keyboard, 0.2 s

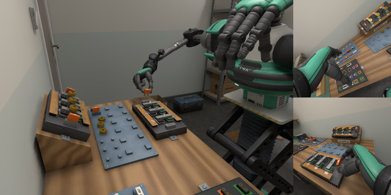R -4 298 818, 23 65 -72, -86 -22 -46, 14, tips 15 26 124, 16 65 125, 7 45 63, -10 43 56, -22 42 51. L 180 68 356, 0 100 0, 92 0 39, 96, tips 15 12 123, 21 -106 124, 4 -106 125, -13 -107 122, -28 -104 102. Base. Camera 387, 0 38 93, 100 0 0

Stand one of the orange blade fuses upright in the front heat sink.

R> a3 f6 s5 i1 e4 l10 x14
